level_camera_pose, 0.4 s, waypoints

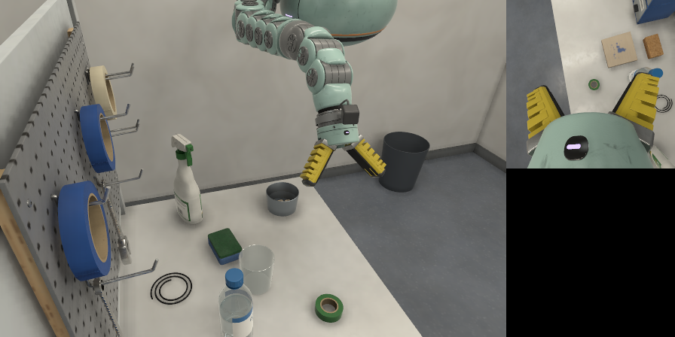R 158 374 527, 13 81 -58, -97 -1 -23, 87. Camera 736, 0 55 84, 100 0 0
R540594382513581442403499477087

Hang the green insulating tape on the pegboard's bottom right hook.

R539617382513581443403499477087
